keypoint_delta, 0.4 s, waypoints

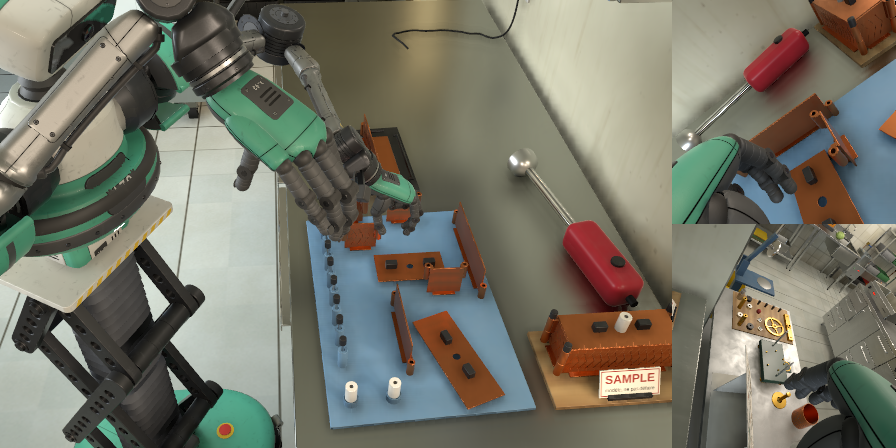R -37 413 484, 0 100 0, 90 0 -43, 96, tips 15 -12 123, 21 106 124, 4 106 125, -13 107 122, -28 104 102. L 125 858 916, 1 100 0, -99 1 -15, 31, tips 15 -24 124, 23 -70 126, 6 -70 125, -10 -40 66, -21 -39 60. Base. Camera 990, 1 68 73, 100 -1 0

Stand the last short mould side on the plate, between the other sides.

R500500500500500499500500500 L511520334494499502504500499t500500500i500500500m500500500r500500500l500500500 B500500500
